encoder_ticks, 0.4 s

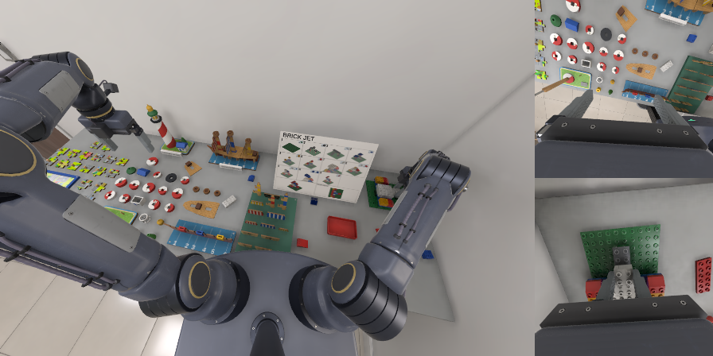R joints 32 64 -26 44 9 61 53, 513 -597 64, 0 0 -100, -99 14 0, 31. L joints 10 12 -16 77 -15 83 -24, 416 454 398, 0 0 -100, 0 -100 0, 110. Torso joints 564. Base. Camera 45 4 806, 56 3 -83, 6 -100 0
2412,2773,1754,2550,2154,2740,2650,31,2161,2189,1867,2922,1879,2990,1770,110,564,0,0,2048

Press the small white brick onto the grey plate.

2415,2786,1755,2542,2155,2735,2652,0,2161,2189,1867,2922,1879,2990,1770,110,564,0,0,2048
